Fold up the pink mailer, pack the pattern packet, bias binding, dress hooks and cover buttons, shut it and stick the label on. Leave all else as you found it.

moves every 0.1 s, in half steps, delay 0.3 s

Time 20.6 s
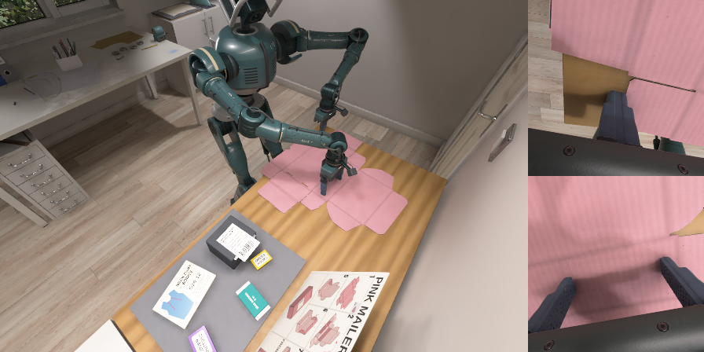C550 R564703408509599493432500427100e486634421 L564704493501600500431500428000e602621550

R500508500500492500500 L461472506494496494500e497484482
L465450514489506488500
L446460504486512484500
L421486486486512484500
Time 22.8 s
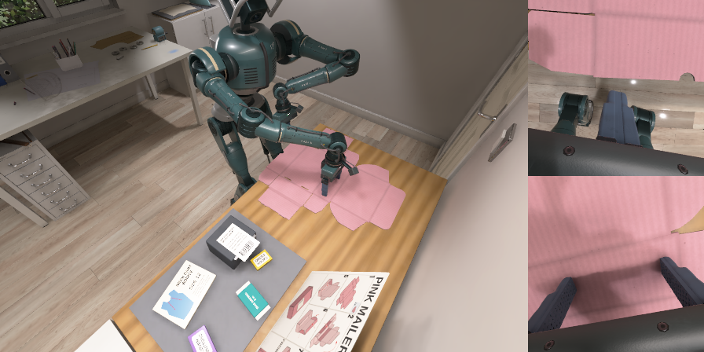C550 R564703408509599494439500421100e486634421 L525700481520595477426500433000e584624507

L530540467480512483500e488514490
L529490473488506490500e501478498
L516446486
L510420492498502499500
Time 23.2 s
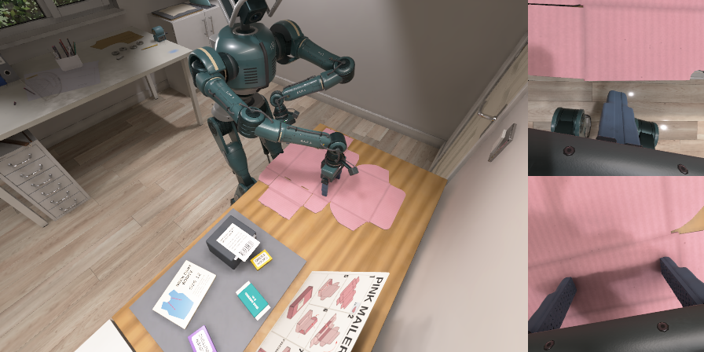C550 R564703408509599493439500421100e486634421 L526711477528589464422500438000e580631503

L514418490
L520418484500500500500e518436523
L523420482e518434528
L529422476e516438534
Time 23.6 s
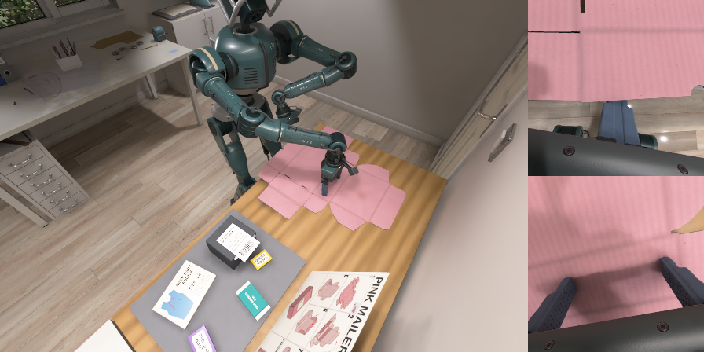C550 R564703408509599493439500421100e486634421 L529700475530587460420500440000e583621505

L533426474e518444539
L538430470
R499522502 L542432467
L544438464
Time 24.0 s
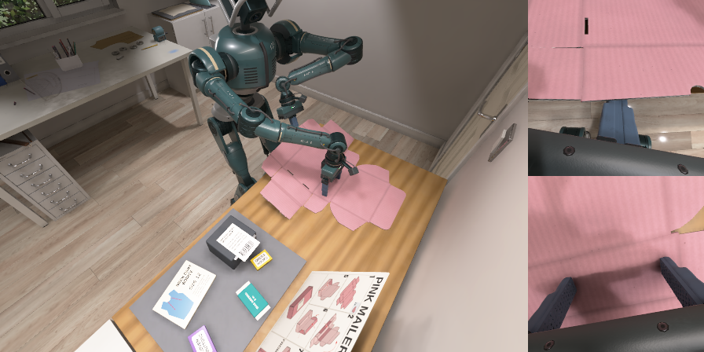C550 R564703408509599493439500421100e486634421 L534684471530587460420500439000e586609512

L542448467
L510494492
L471544520
L454576532e478536448
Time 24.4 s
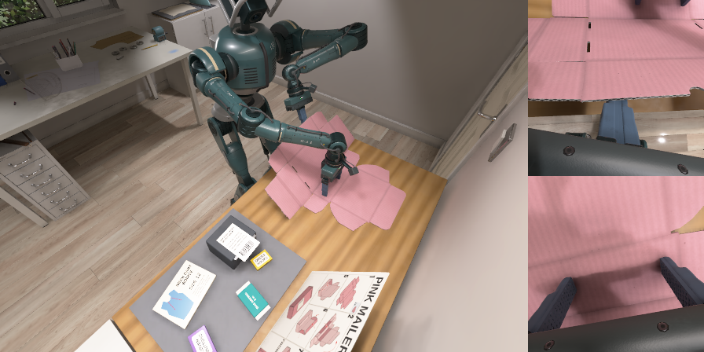C550 R564703408509599493439500421100e486634421 L542670465530587460420500440000e590601521

L455584533
L460586529
R499516502 L464590527
R495480504 L469592523e472570459
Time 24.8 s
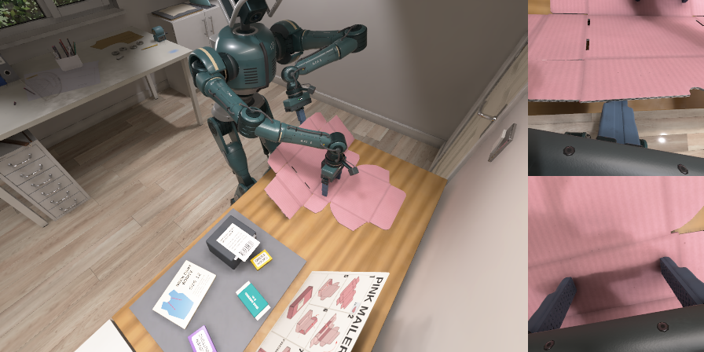C550 R564703408509599493439500421100e486634421 L536679469530586460420500440000e587608512

R489444510501500503508 L476596520
R468432525502500501500 L482596514e475566475
R441452545502500501506 L486592510
R424478554501500503500 L492558505
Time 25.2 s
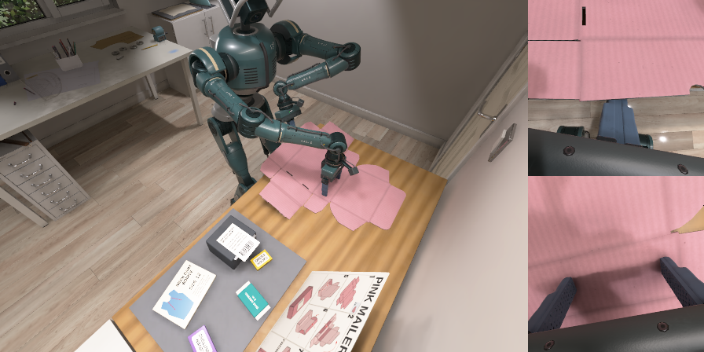C550 R563700408509599494439500421100e484631420 L529698474530587460420500440000e581623504

R423496555
R438534546502500504500e458510481
R459564531e481522493
R482564514
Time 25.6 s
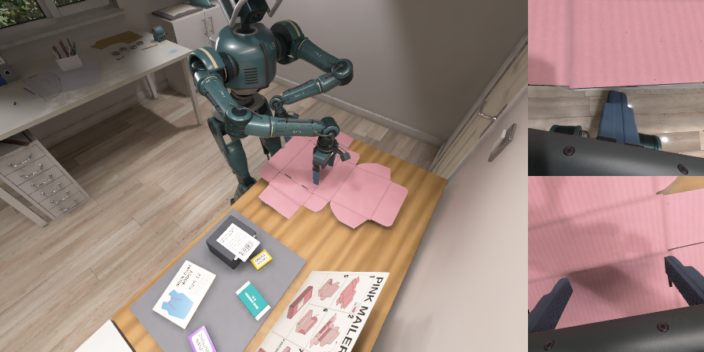C550 R551691418508600494439500421110e471627412 L527713476530587460420500439000e578632502

R492542505
R497528501 L500500500
R500526500
R500524500
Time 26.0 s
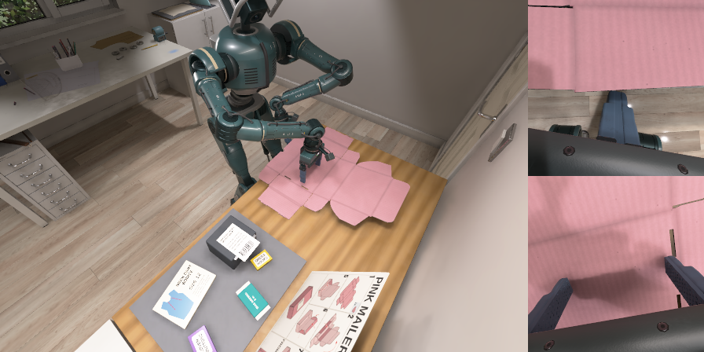C550 R544702423506600495439500421110e468631411 L527713476530587460420500440000e578632502

hold
hold
hold
R498528499 L510498492
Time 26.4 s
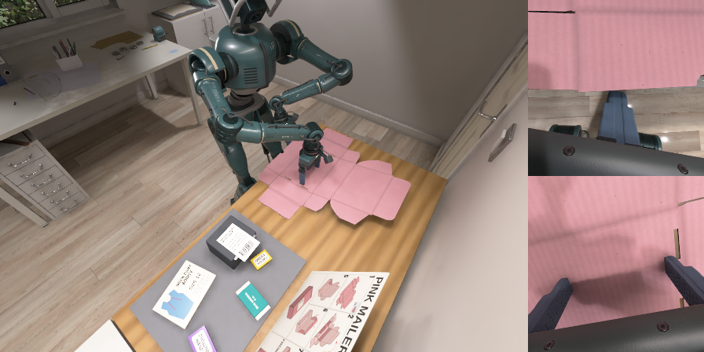C550 R544703423507600495439500421109e468632411 L527713477530587460420500440000e578632502

R498532499 L516492489
R500534500 L516472489
L511452490e512460507
L515444488e511452509
Re501514503 L522444481e516448515
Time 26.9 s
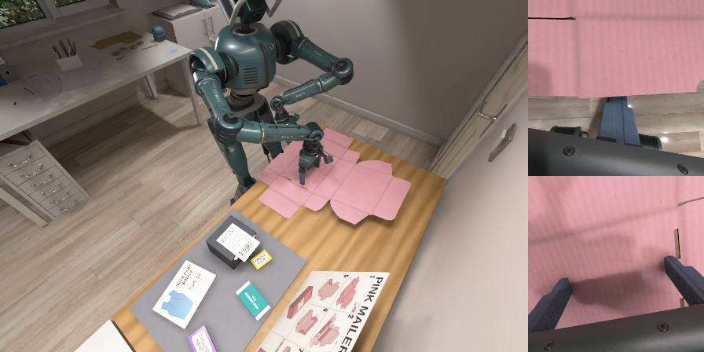C550 R544703423507600495439500421109e468632411 L528711475530587460420500440000e580630503

L530448474
R498534499 L536452469
L543458466
L545464462
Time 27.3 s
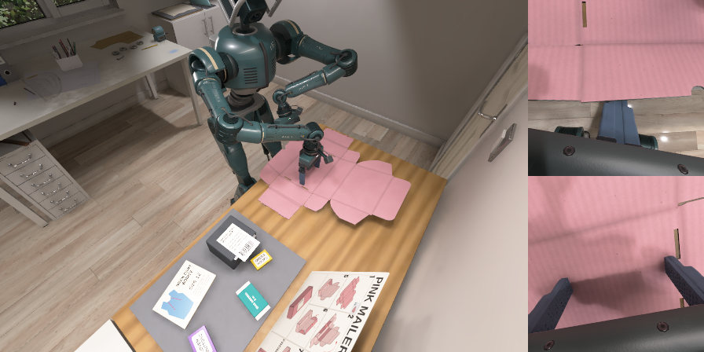C550 R544703423507600495439500421109e469632411 L531700473530587461420500440000e583620506

L548472462
L550478458e515472528
L554490456e515480526
L554504456e512492519
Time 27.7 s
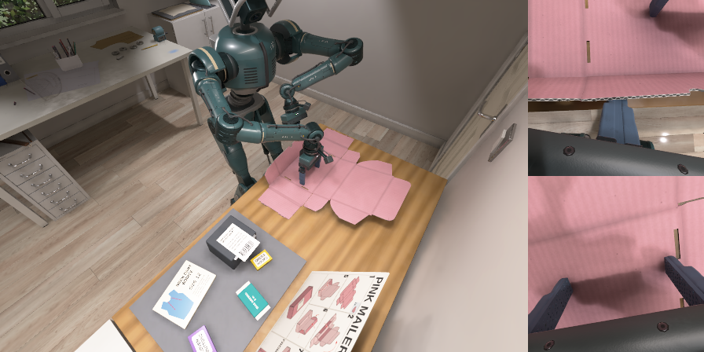C550 R544703423507600495438500421109e469632411 L539693468530587461420500440000e588613513

L552518459
L547530463
L543542466
L537546471
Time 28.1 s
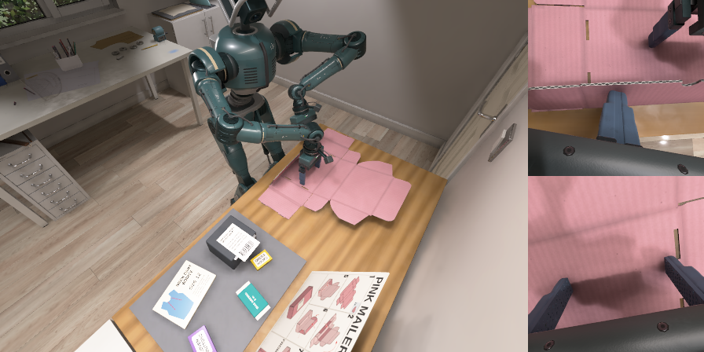C550 R544703423507600495438500421109e469632411 L548692460529587461420500440000e590612517

L527540479
L521534485
hold
hold
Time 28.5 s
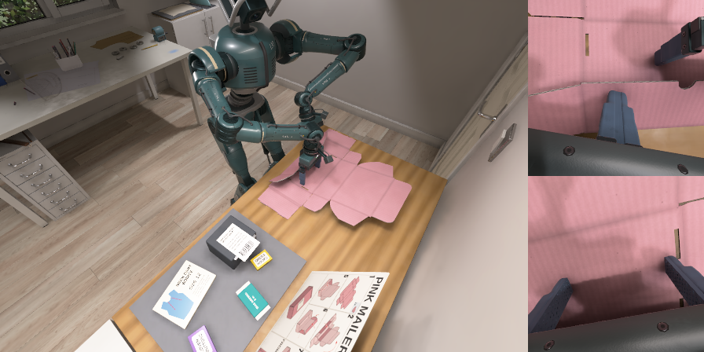C550 R545703423508600494438500422110e469632411 L553697456530586460420500440000e591615517

hold
hold
hold
L514518490
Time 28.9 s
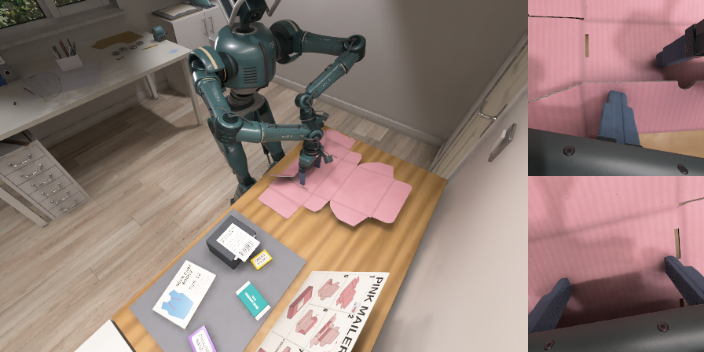C550 R545703423508600494438500422110e469632411 L554698455530587460420500440000e591616517

L503496499
L489474510e499480502
L474464519e495472497
L463468529e493478493
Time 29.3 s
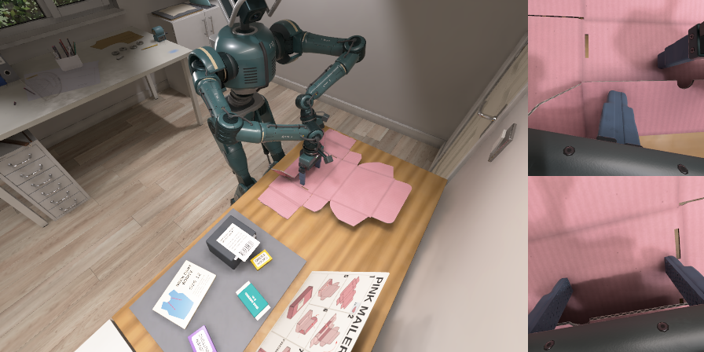C550 R545703423508600494438500422110e469632411 L554698455530587460420500440000e591615517

L454480535e490488486
L452486536e487494480
L469460527499500502500e494476498
L491430518497500505500e508458529
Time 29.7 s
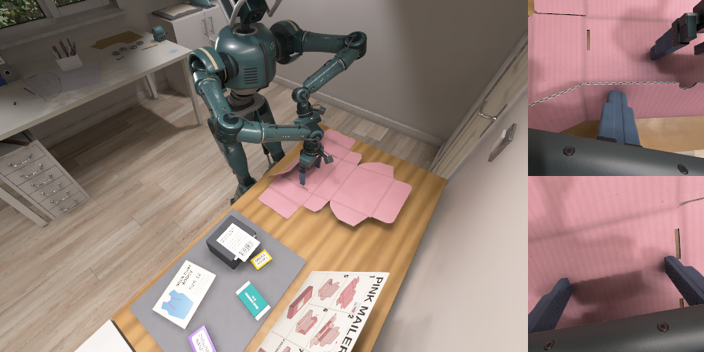C550 R545703423507600495438500422110e469632411 L548691460530586460420500440000e590611516

L521430511489498514500e533466575
L543448506479496522513e548488608
L563476502474494526500
L570490497474494526533
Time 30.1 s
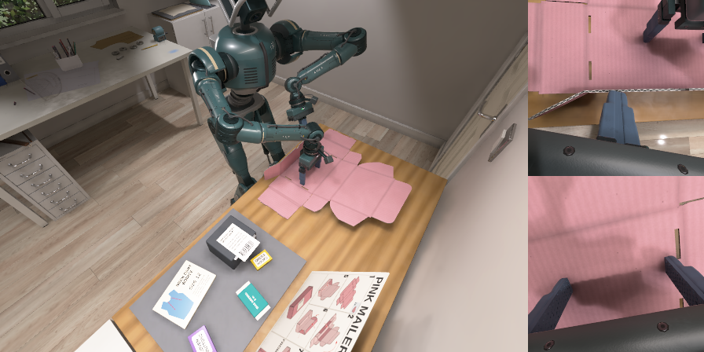C550 R545703423507600495438500422110e469632411 L543680466528586458420497440000e592605522

L574498495474494526500
L573500494474494526540
L573502494474494526540
L574502495474494526540
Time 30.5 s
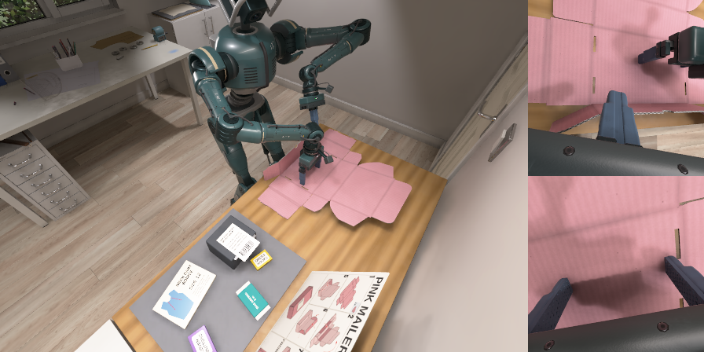C550 R545703423507600495438500422110e469632411 L555675466515581444426471439000e601610549

L573500496474494526540
L574500495474494526540
L572502491474496526540
L572504486474496526540e490504534
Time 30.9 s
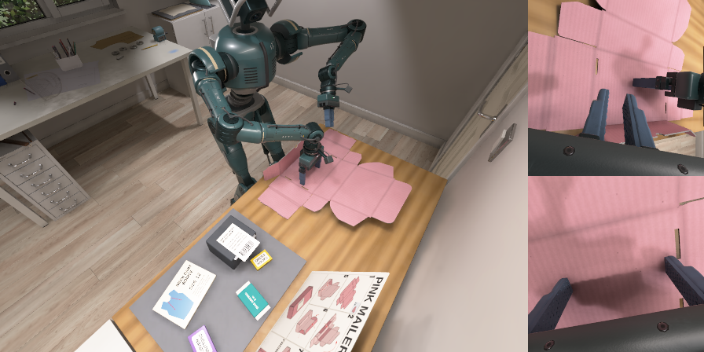C550 R545703423507600495438500422110e469632411 L570675466503571430436447444027e601617571

L570508483474494526540e495498511
L564508477474494526540
L555510476478496524532
L553506476482494517500
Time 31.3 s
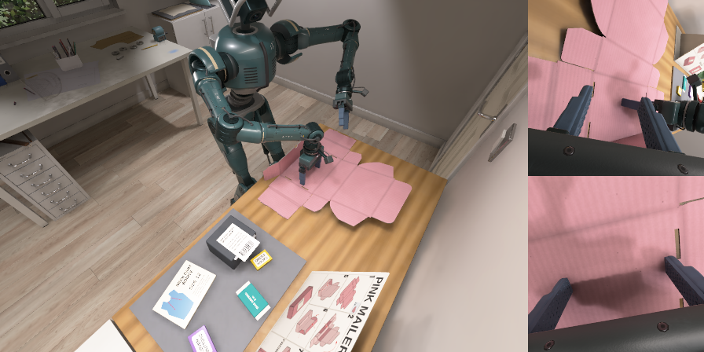C550 R545703423507600495438500422110e469632411 L585675464494557418450427453063e600619579

L552504481484494514500
L551512480481496519500e507508467
L558512472476496523500e509534470
L561518470475494525500e509550470
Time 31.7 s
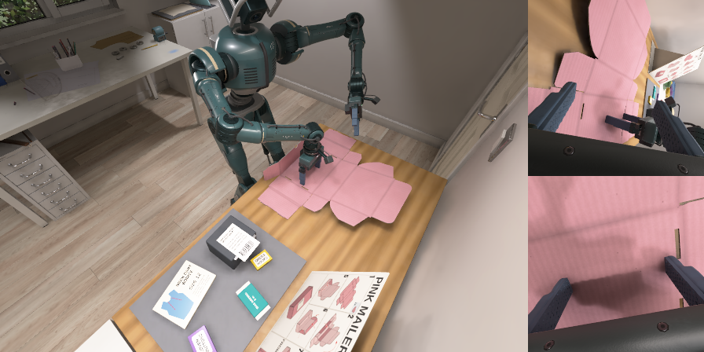C550 R545703423507600495438500422110e469632411 L596676459490542410464414464099e601609569

L564520469474494526500e508560465
Re501516503 L559532462480496520500e505570458
L554552451490498512500e500578448
L537550460497498505500e497564456
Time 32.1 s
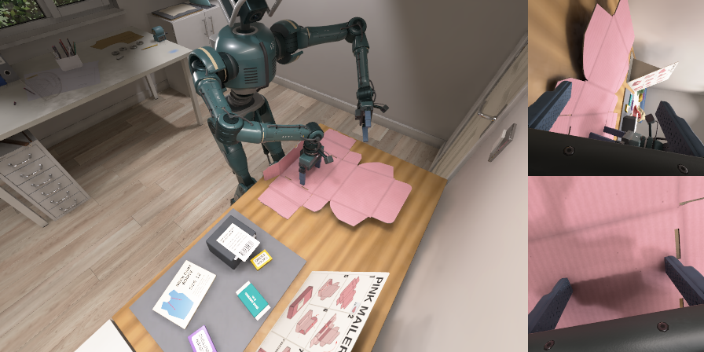C550 R545703423507600495438500422110e469632411 L608679454487525404480405478100e602618562

L518528478499498502500e497530479
hold
hold
hold
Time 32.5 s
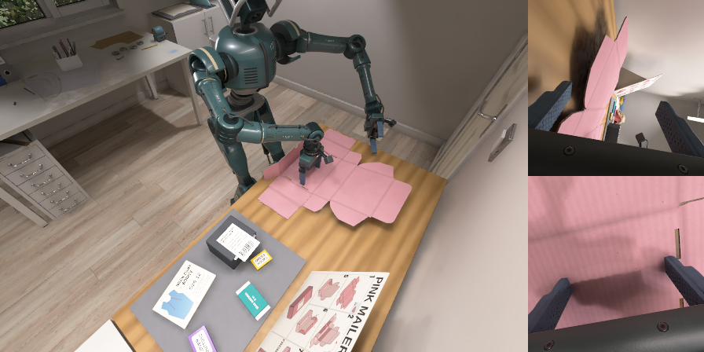C550 R545703423507600495438500422110e469632411 L617687446487517402489402485100e602630554

hold
L502504497
L502506497
hold
hold
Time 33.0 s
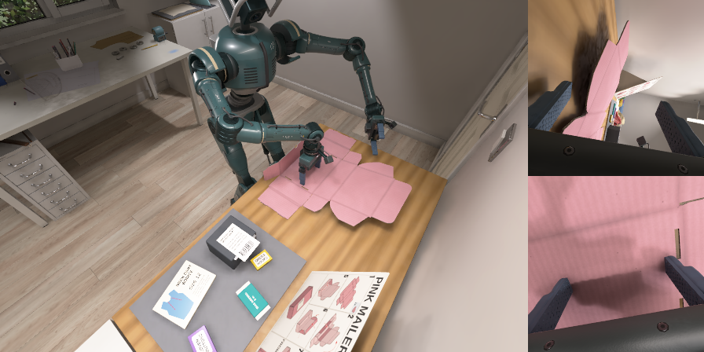C550 R545703423507600495438500422110e469632411 L617687446487516402488402485100e602630554

hold
R495534504 B501499501
R493534507501498503500 L500504500 B502497503
R491534511 L499504502500502500500 B504494506
R488534516501500503500 L496504502500504500500 B506492508
R486534519501500503500 L496504502500504500500 B508490510
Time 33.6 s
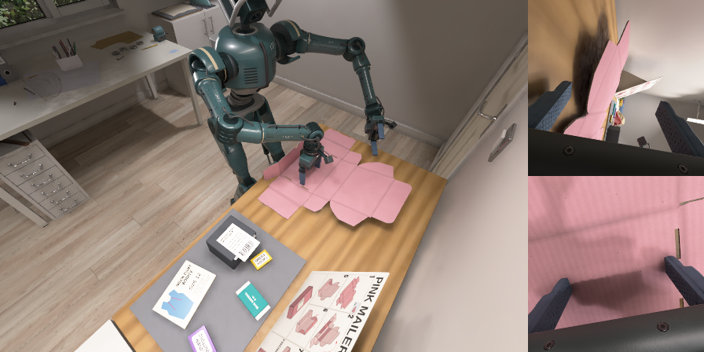C550 R545703423507600495438500422110e469632410 L617687446487516402488402485100e602630553

R484534521501500503500 L496504502502504501500 B509490510
R486534519501500503500 L495504504502504501500 B509490510
R487534518501500503500 L494502501500504500500 B508491509
R489534514 L496504502 B506492508
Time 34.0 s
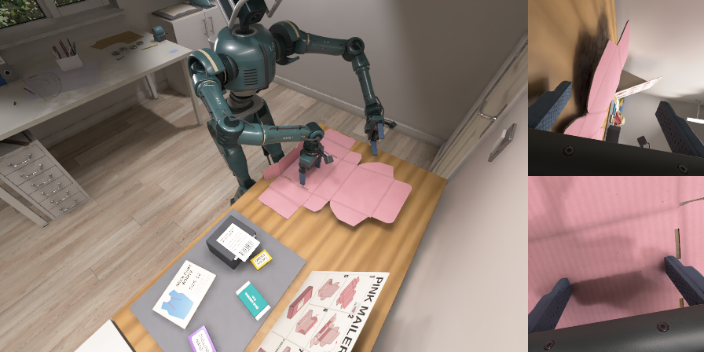C550 R545703423507600495438500422110e470632405 L617687446488516402488402485100e600630552

R492534509500498500500 L500504500500502500500 B504495505
hold
hold
L501504498
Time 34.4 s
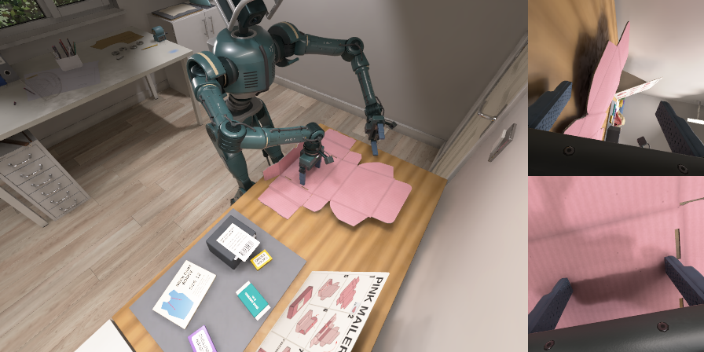C550 R544703423506600495438500422110e472632401 L617687446488516402488402485100e599630551

hold
hold
hold
R501506498500500500500
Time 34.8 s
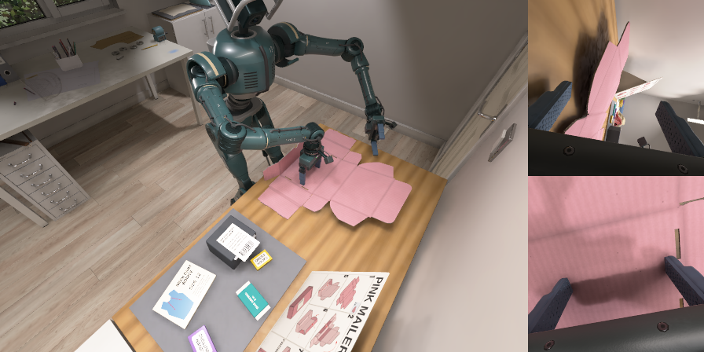C550 R544703423507600495438500422110e471632400 L617687446487516402488402485100e599630551

R501512498
R502518497
R501524498
R501526498
hold
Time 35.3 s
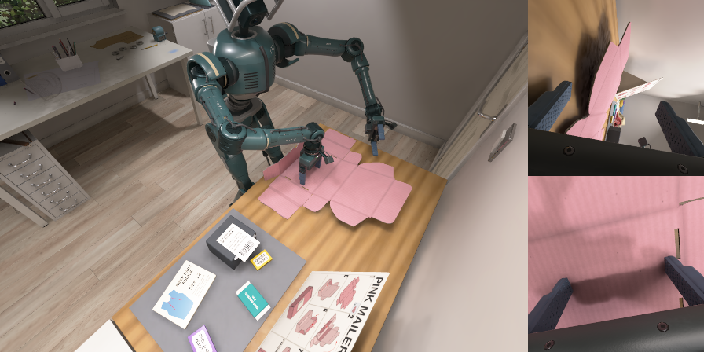C550 R545703423507600495437500422110e471633400 L617688446487516402488402485100e599630551

hold
L520504475500502500500e499510471
R501528498 L538504451500504500500e496520443
R501530498 L534502434502506501500
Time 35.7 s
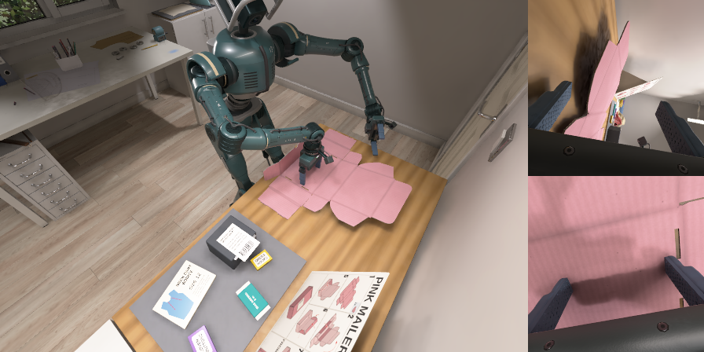C550 R545703423507600495437500422110e471633401 L617687446487516402488402485100e599630551

L515504431
L488502433
L468504438
L459504441
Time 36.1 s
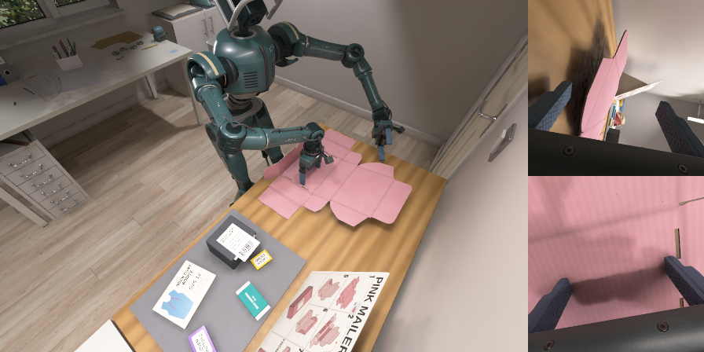C550 R545703423507600495437500422110e472633401 L622687435484517403488402485100e598633538

L456506439
L456504439
L457502445499502497489
L468496468491504487500
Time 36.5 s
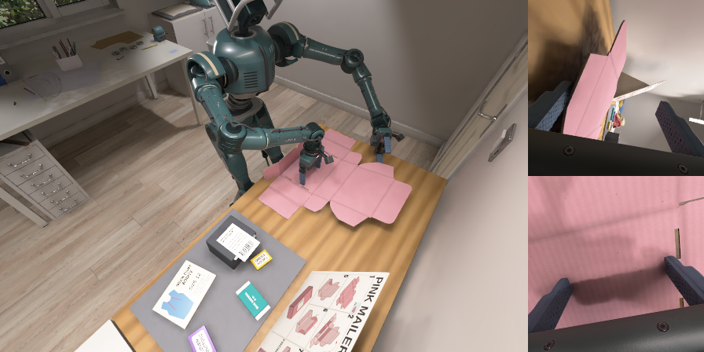C550 R545703423507600495437500422110e472633401 L614688422484517403488402485100e596635531

L481488493483506478481
L489484507478508472500
L489480510476508471486
L488480511479512470500e502504508
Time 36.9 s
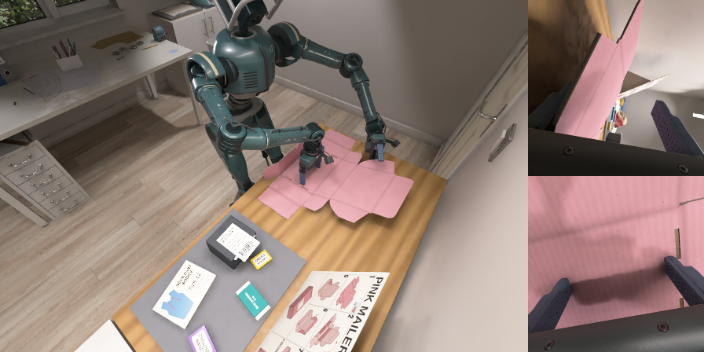C550 R545703423507600495437500422109e472633401 L607686416483512402479403491080e595638528

L484476514483514470487
L482474514484516469500
L479474518484516469489
L479476518486518470500
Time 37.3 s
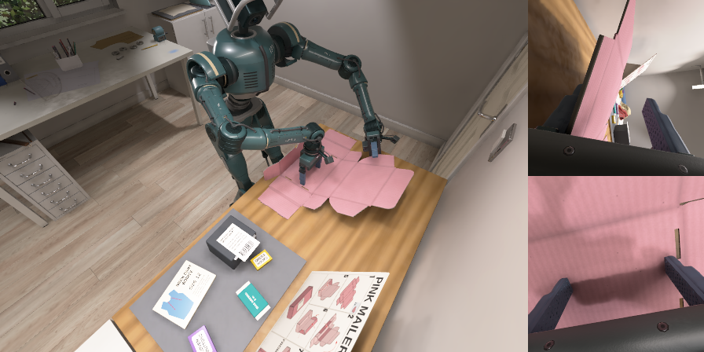C550 R545703423507600495437500422109e472633401 L604681419476501403459409509057e595640531

L478476519486518470494
L474482522486516470500
L470488526484514469494
L467494526484514469500
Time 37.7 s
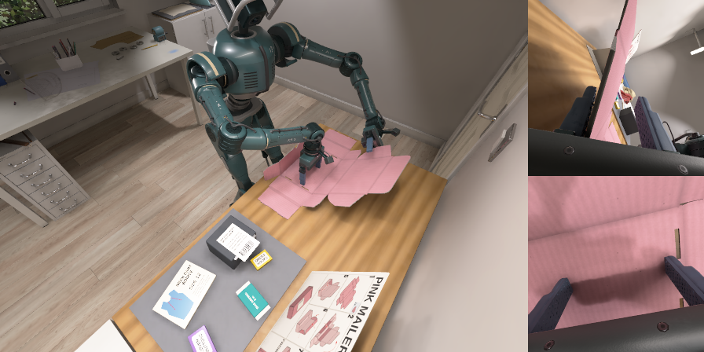C550 R545703423507600495437500422109e472633401 L599675423464496407442423525041e596638534

L466496528484514469494
L467494526486514470500
L467494526486514470495
L468502525485514467500
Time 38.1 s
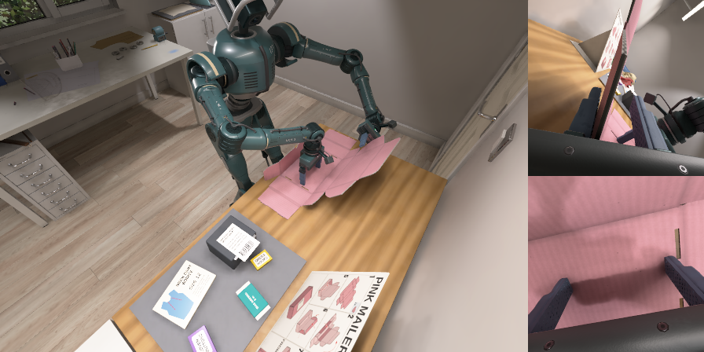C550 R545703423507600495437500422109e472633401 L592673429454494411429442540030e597637538

L471512524484514469496
L471516524484512469500e502498508
L471518524483512468495
L472518522483512468500
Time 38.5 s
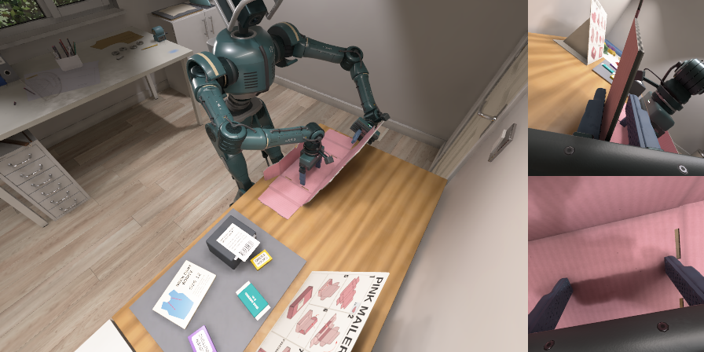C550 R545703423507600495437500422109e472633401 L585672434445496417423464553021e598636542

L474518522485512472483
L486514510490508482500
L504508498
L507508493
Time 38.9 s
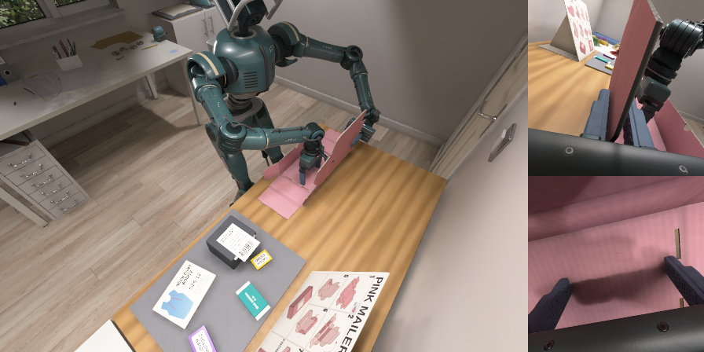C550 R545703423507600495437500422109e472633401 L579675440437499422423490563008e598636544

hold
hold
hold
R498520499501500503500
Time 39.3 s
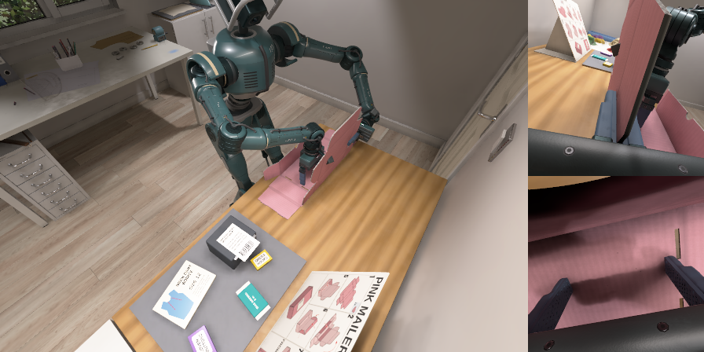C550 R545703423507600495437500422109e472633401 L579675439436499423423494564002e598636543

R498504499501500503478
R494466501
R493424503500500500460
R494398506500500496460
R487400506502500494460e475448487 Le500502496
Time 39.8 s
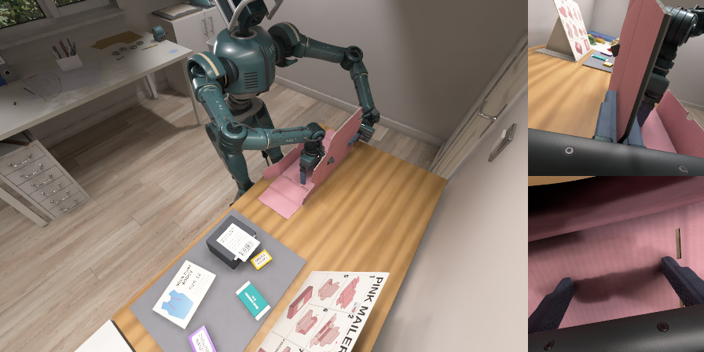C550 R544701423505600496437500422094e471632400 L580675439436499423423494564002e598636543

R462418507504500493460 L500506500
R435436506504500493460
R412468508504500493460
R403490508504500493460
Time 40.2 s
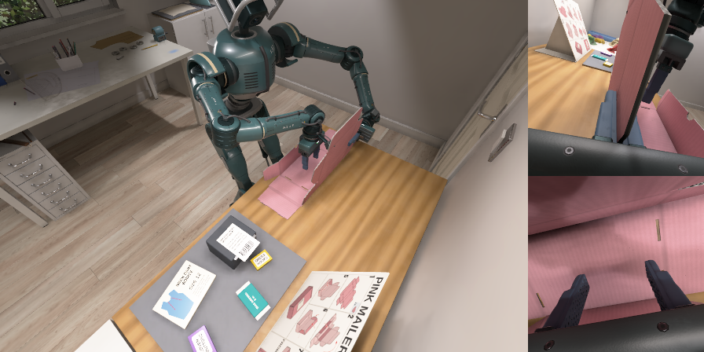C550 R540681424509599497437503422058e465622397 L580675439436499423423494564002e598636543

R396502508505500492460
R396504508505498492500
R398510509504498493500
R403522508504500493500
